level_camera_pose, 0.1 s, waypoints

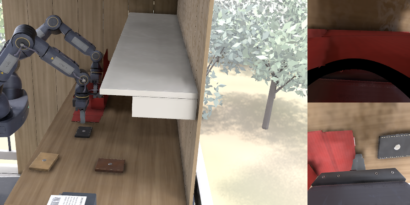R -308 824 1736, 0 100 -1, -2 -1 -100, 0. L -291 821 2057, -1 93 -37, -5 -37 -93, 0. Base. Camera 836, 2 38 93, 100 -5 0
R423706684500600499498499400000 L427705764499593463495463407000 B500500500

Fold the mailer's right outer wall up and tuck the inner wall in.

R423704686500600500498500400000 L427709764499592461496461408000
